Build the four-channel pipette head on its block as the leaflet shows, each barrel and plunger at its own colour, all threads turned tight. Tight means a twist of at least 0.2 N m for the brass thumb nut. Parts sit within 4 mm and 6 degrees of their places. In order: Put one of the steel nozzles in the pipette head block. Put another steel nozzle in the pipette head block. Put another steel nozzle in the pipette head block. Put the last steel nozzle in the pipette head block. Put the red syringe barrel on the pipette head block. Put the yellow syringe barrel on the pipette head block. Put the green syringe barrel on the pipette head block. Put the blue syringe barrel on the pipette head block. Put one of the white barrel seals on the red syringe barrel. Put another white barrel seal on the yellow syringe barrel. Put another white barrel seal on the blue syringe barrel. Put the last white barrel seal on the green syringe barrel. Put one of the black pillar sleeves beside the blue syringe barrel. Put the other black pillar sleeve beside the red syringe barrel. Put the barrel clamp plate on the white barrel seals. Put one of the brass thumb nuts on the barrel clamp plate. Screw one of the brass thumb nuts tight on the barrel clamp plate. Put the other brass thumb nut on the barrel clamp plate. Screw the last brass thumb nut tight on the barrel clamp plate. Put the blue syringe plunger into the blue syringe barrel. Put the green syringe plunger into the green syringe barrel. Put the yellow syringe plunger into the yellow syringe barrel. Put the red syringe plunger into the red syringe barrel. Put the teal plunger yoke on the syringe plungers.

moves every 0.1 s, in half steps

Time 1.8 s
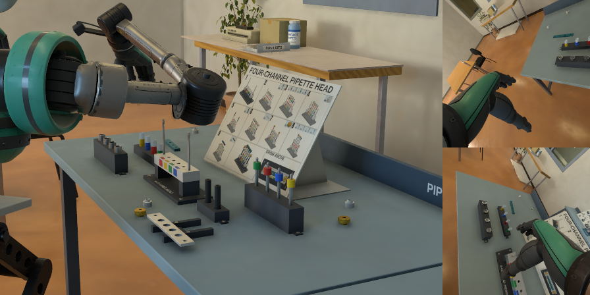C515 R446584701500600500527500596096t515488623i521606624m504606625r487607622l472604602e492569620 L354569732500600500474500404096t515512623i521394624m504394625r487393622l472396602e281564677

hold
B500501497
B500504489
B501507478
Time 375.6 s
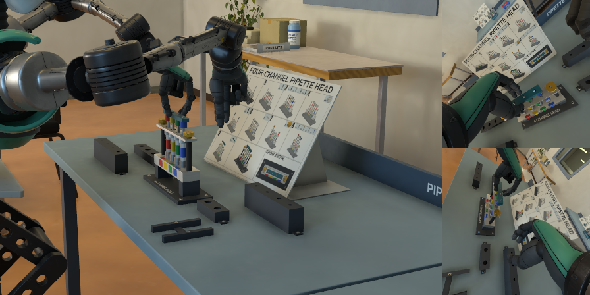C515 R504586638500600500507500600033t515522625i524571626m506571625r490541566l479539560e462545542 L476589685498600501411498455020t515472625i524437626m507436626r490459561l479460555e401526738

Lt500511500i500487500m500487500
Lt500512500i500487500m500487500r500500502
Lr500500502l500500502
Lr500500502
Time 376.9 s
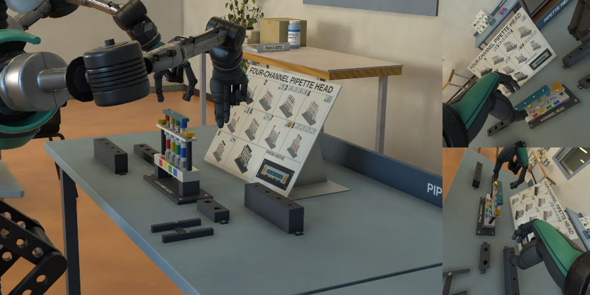C515 R504586638500600500507500600033t515522625i524571626m506571625r490541566l479539560e462545542 L474580690498600501407498463050t515486625i524421626m506421626r490459565l479461559e394524743

L477500560498536499500
L477504562498538499500e426534551
L477504562498538499500e429532541
L477504562500536500500
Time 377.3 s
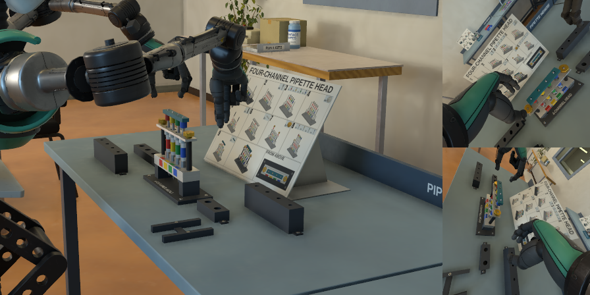C515 R504586638500600500507500600033t515522625i524571626m506571625r490541566l479539560e462545542 L469580703499600500401499489050t515486625i524421626m506421626r490459565l479461559e379531753

L475506561500536500500
L477506562500536500500
L478504563498536499500
L477504562498538499500
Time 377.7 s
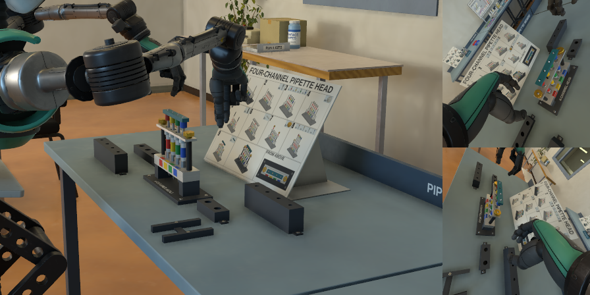C515 R504586638500600500507500600033t515522625i524571626m506571625r490541566l479539560e462545542 L464581716500600500401500515050t515486625i524421626m506421626r490459565l479461559e366539759

L477506562500538500500
L477504562500538500500
L477504560500536500500
L478504558500534500500
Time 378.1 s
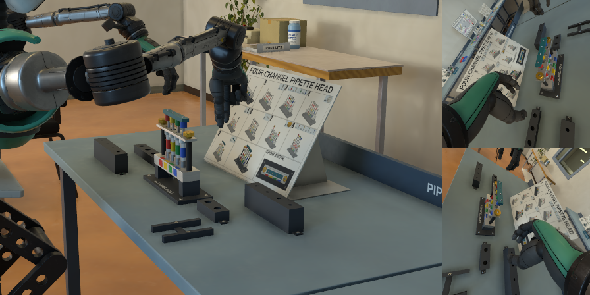C515 R504586638500600500507500600033t515522625i524571626m506571625r490541566l479539560e462545542 L459583728500600500409500541050t515486625i524421626m506421626r490459565l479461559e358545760

L482504551500530500500e483506498
L486504538500524500500
L491500522501514498500
L496500509500506500500
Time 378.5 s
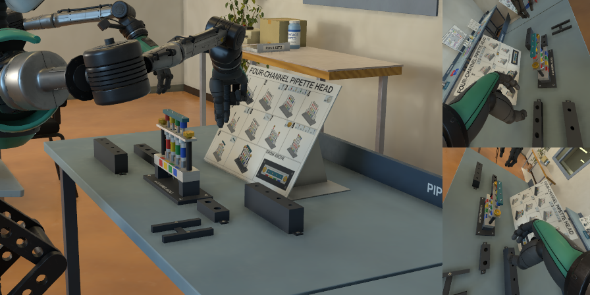C515 R504586638500600500507500600033t515522625i524571626m506571625r490541566l479539560e462545542 L456584737501600500417501556050t515486625i524421626m506421626r490459565l479461559e355547761

L499498502500502500500
hold
hold
hold
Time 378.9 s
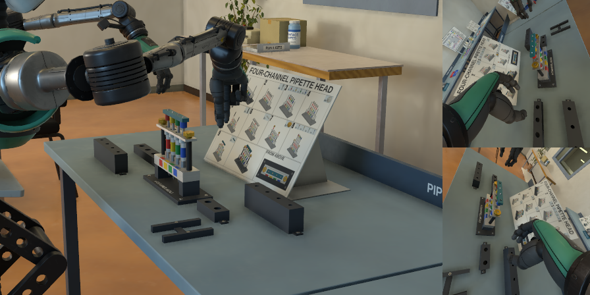C515 R504586638500600500507500600033t515522625i524571626m506571625r490541566l479539560e462545542 L456583737501600500417501556050t515486625i524421626m506421626r490459565l479461559e355547761

hold
hold
hold
hold
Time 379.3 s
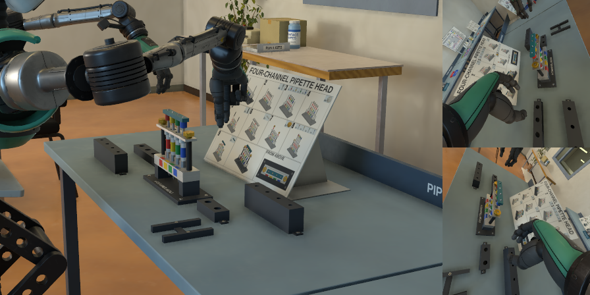C515 R504586638500600500507500600033t515522625i524571626m506571625r490541566l479539560e462545542 L456583737501600500417501556050t515486625i524421626m506421626r490459565l479461559e355547761

done
